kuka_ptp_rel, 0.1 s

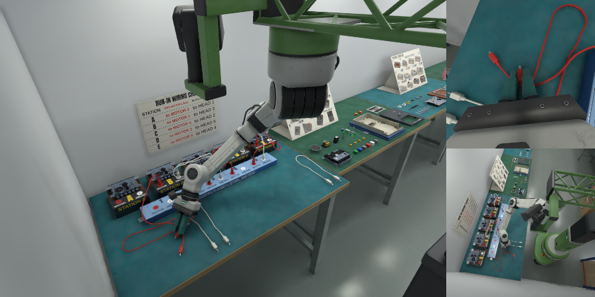R joints 31 60 -131 82 -69 30 -83, 615 260 23, -27 57 -78, 91 42 0, 13. Torso joints 536. Base. Camera -74 448 812, 73 -43 -53, -54 -84 -5

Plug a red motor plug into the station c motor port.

GRIP(0.0)
